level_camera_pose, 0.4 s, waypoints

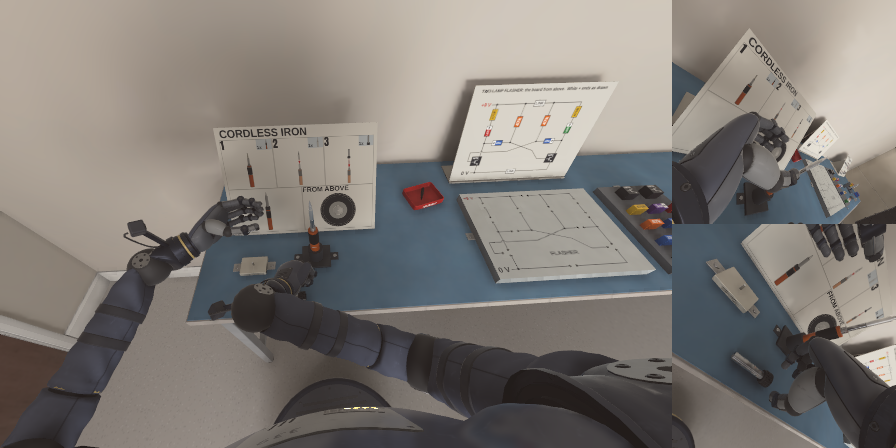R -79 594 251, 34 94 2, -4 0 100, 24, tips 15 20 124, 15 74 125, 6 44 74, -10 40 66, -21 39 59. L -180 445 361, 100 0 6, 6 -1 -100, 44, tips 15 -18 125, 21 -77 126, 4 -76 125, -13 -77 122, -27 -78 109. Base. Head -8 53. Camera 641, 0 80 61, 100 0 0
R480649313534594502496500600024t500500500i500500500m500500500r500500500l500500500 L455611340600500506506499400044t500500500i500500500m500500500r500500500l500500500 B500500500 E500500

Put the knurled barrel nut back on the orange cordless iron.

R478656313534594502493500600023t500501500i500499500r500500501l500500501 Lm499500500r500501500l500499501
